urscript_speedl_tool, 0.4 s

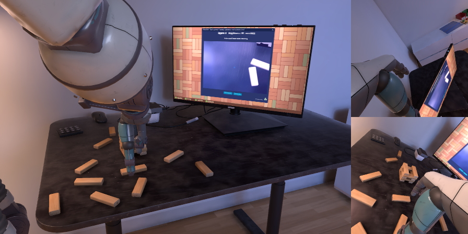R -113 346 684, -1 100 -1, 4 1 100, 66, tips 21 -1 153, 21 117 155, 9 55 92. L 100 -175 1161, 0 100 0, -86 0 -50, 119, tips 21 14 152, 30 -130 154, 6 -130 154. Camera 424, 0 32 95, 100 1 0

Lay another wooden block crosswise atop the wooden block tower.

speedl(in_tool([-0.028, -0.072, 0.093, 0.01, 0.00, 0.18]), a=5) # right
rq_move(112) # right
set_thumb([0.000, 0.000, 0.000]) # right
set_index([0.000, 0.000, 0.000]) # right
set_middle([0.000, 0.000, 0.000]) # right
speedl(in_tool([0.000, 0.000, 0.000, 0.00, 0.00, 0.00]), a=5) # left
rq_move(0) # left
set_thumb([0.000, 0.000, 0.000]) # left
set_index([0.000, 0.000, 0.000]) # left
set_middle([0.000, 0.000, 0.000]) # left
